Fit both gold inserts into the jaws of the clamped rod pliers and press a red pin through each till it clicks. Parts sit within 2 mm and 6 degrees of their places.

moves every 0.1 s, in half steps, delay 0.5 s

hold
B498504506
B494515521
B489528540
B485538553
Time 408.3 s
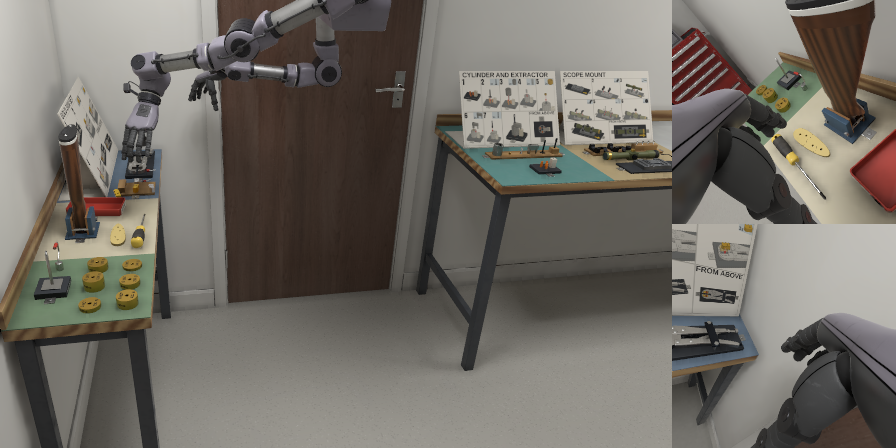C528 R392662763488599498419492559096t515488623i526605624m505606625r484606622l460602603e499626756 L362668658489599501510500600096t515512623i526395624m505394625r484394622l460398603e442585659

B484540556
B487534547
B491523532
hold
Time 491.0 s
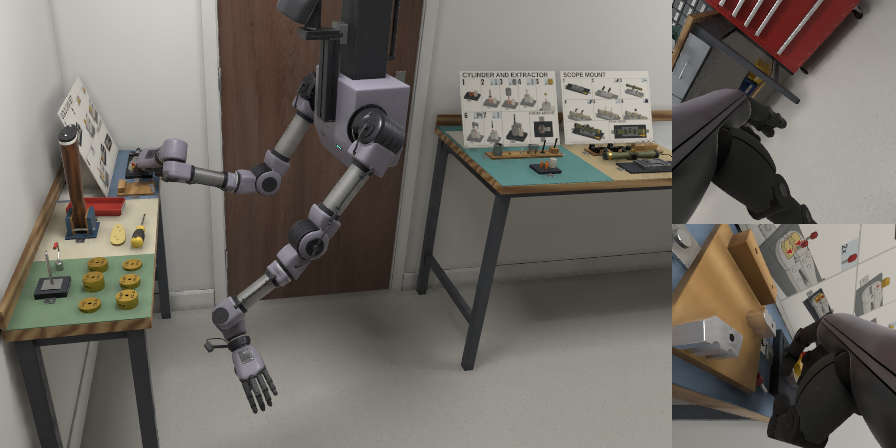C528 R353715720494576564402483511009t515529608i522563609m505544574r489540566l473537559e451710709 L460803552531594485467526591096t515512623i526395624m505394625r484394622l460398603e492705602

R500504500t501503499i500497499m500500497r500500497l500500497
hold
Rt501503499i500497499m500500497r500500497l500500497
Ri500498500m500500497r500500497
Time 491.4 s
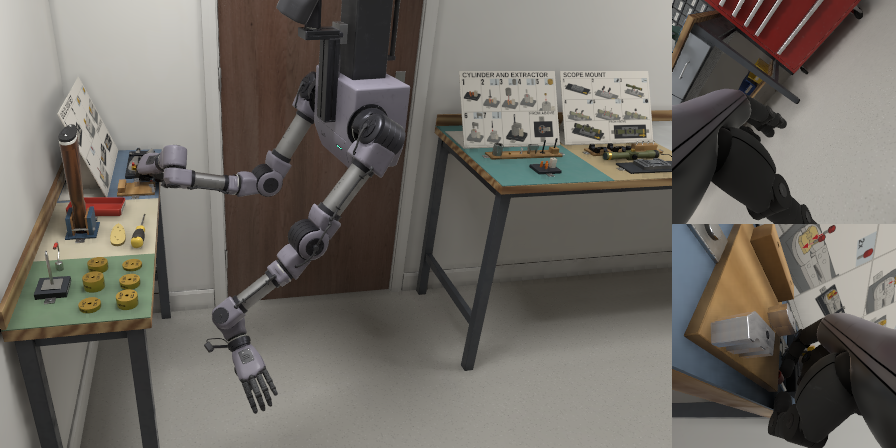C528 R354720719495577564402483513006t515531607i522561609m505543574r489540566l473537559e452710709 L460803552531594484467526591096t515512623i526395624m505394625r484394622l460398603e492705602

Rt500501500m500500497l500500498
Rt500501501m500500497r500500497l500501498
Ri500499501m500500497r500501498
Rr500501498
Rt500501500i500498500r500501499l500501499
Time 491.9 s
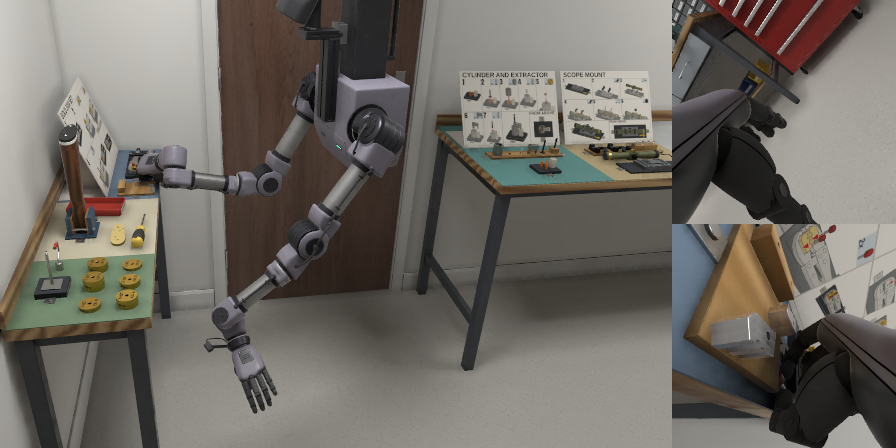C528 R353720719495577564402483513002t516534606i522558608m505544571r489540563l473537556e453710709 L459803552531594485467526591096t515512623i526395624m505394625r484394622l460398603e492705602

Rr500501499
Ri500500501m500500502r500500501l500500501
Rt500498501i500502501m500500505r500499505l500499504
Rt500497501i500504502m500500506r500499506l500499505
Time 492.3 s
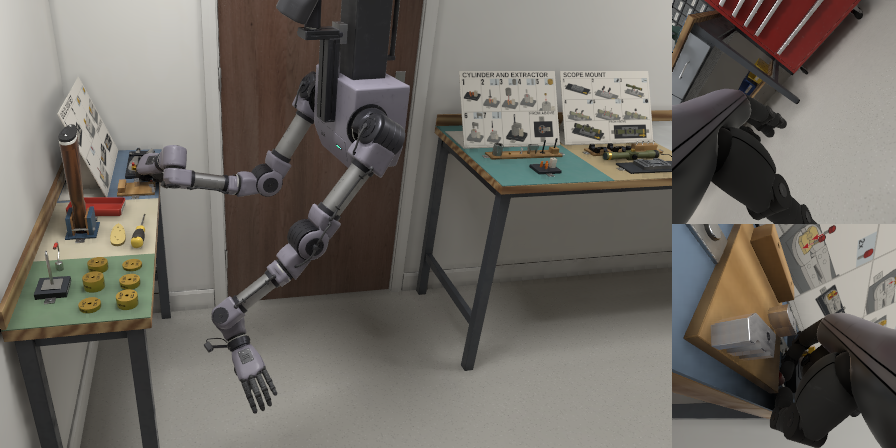C528 R353720719495577564402483513000t516536607i522557608m505544567r489541559l473538554e453710709 L459803552531594485467526591096t515512623i526395624m505394625r484394622l460398603e492705602

R503500501t500497501m500500506r500499506l500499505
R501490502t500496501i500505502
R499478503t500497501i500504502
R497472504t500499501
R498476501500498500500i500499500
Rt500501500
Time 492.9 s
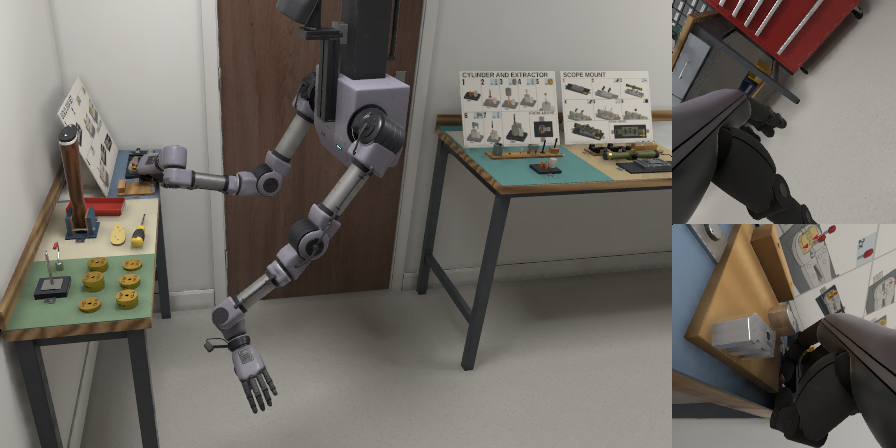C528 R353720719495577564402483513000t515535607i522557608m505543572r489540564l473538557e453710709 L460803552531594485467526591096t515512623i526395624m505394625r484394622l460398603e492705602

R500496500
R500500500
hold
hold
